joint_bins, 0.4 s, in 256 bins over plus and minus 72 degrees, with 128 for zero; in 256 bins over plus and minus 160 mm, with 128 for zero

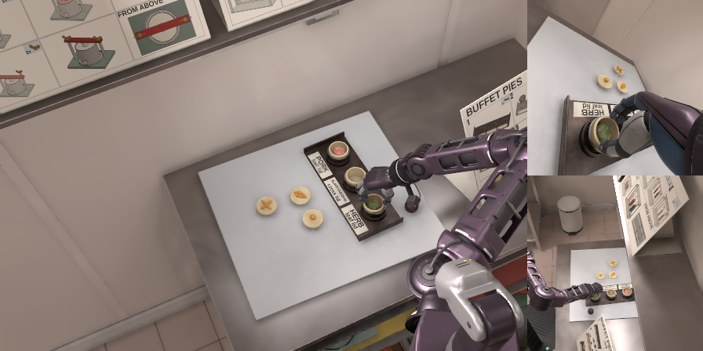R joints 65 133 -108 118 109 -15 -26, 170 -501 72, 0 0 -100, 99 -17 0, 37, tips 12 14 105, 20 63 105, 5 65 105, -8 34 53, -18 34 48. Torso joints 685. Base. Camera 239 305 1374, 14 -55 -83, -99 -12 -9

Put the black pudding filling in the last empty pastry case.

127 130 129 129 128 127 128 147 128 124 128 128 132 128 128 131 128 128 127 129 128 128 130 128 128 128 128
